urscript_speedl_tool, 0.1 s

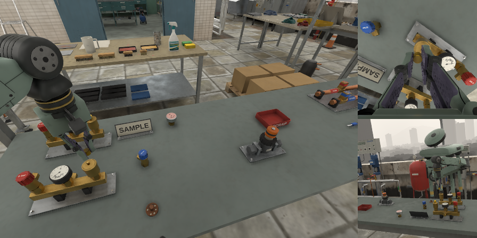R -252 343 281, 0 100 0, -66 1 -75, 14. Base. Head -7 40. Camera 538, 0 65 76, 100 0 0

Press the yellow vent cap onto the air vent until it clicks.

speedl(in_tool([-0.016, 0.043, 0.029, 0.02, 0.02, -0.09]), a=5)
rq_move(254)
set_base([0.000, 0.000, 0.00])
set_head([0.00, 0.00])
